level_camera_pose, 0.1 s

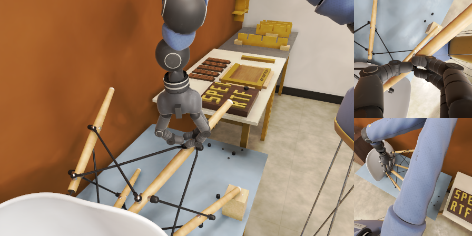R 20 455 625, 12 99 10, 99 -11 -6, 0, tips 0 -12 158, 15 6 157, -15 13 160. Base. Camera 889, 0 51 86, 100 0 0
R505614406512599510599489494000t500500500i500500500m500500500 B500500500

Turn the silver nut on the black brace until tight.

R506614406513599508597489479000t500506496i500499499m500492496
